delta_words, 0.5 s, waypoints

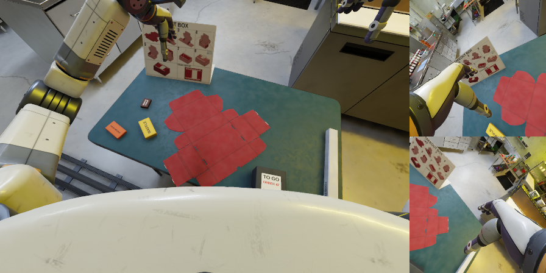R 325 176 373, 0 100 0, 0 0 100, 96, tips 15 -12 123, 21 106 124, 4 106 125, -13 107 122, -28 104 102. L -121 321 518, 4 100 3, -13 4 -99, 96, tips 15 12 123, 21 -106 124, 4 -106 125, -13 -107 122, -28 -104 102. Base. Head 0 62. Camera 1457, 0 88 47, 100 0 0

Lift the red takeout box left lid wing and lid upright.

R right 0 L left 40 down 142 away 28 tipnear 4 cw 2 tipleft 1 B500500500
